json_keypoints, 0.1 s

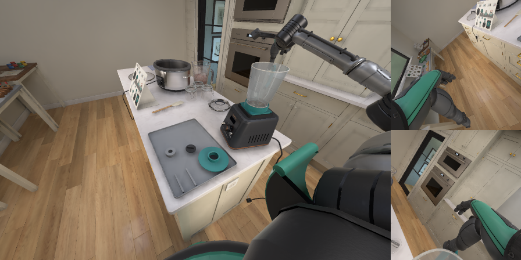R 485 -693 390, 28 -43 -86, 47 -72 51, 80, tips 16 -1 125, 24 95 126, 6 94 125, -10 40 66, -21 39 60. L 411 405 375, 0 0 -100, -100 0 0, 96, tips 15 12 123, 21 -106 124, 4 -106 125, -13 -107 122, -28 -104 102. Base. Head -30 40. Camera 82 -43 533, 65 -38 -66, -50 -87 1
{"right": {"points": [451.0, -641.1, 492.8, 461.4, -656.8, 364.2, 508.5, -728.3, 415.6], "thumb": [15.7, -0.6, 124.8], "index": [23.7, 94.5, 125.6], "middle": [6.2, 93.9, 125.1], "ring": [-9.8, 40.0, 66.2], "little": [-21.4, 38.9, 59.9]}, "left": {"points": [410.8, 405.6, 495.0, 352.7, 405.5, 375.0, 468.7, 405.5, 374.9], "thumb": [15.0, 12.0, 123.1], "index": [21.1, -105.7, 124.2], "middle": [4.0, -106.2, 125.3], "ring": [-12.6, -106.9, 121.5], "little": [-28.1, -104.4, 102.2]}, "base": [0.0, 0.0, 0.000], "head": [-0.524, 0.698]}

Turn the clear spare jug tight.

{"right": {"points": [395.5, -652.6, 491.5, 406.2, -668.7, 363.0, 453.1, -740.2, 414.6], "thumb": [15.1, -0.6, 124.7], "index": [23.7, 94.7, 125.6], "middle": [6.2, 94.1, 125.1], "ring": [-9.8, 40.0, 66.4], "little": [-21.1, 38.9, 60.2]}, "left": {"points": [410.4, 405.8, 495.0, 352.4, 405.8, 375.0, 468.4, 405.8, 375.0]}}
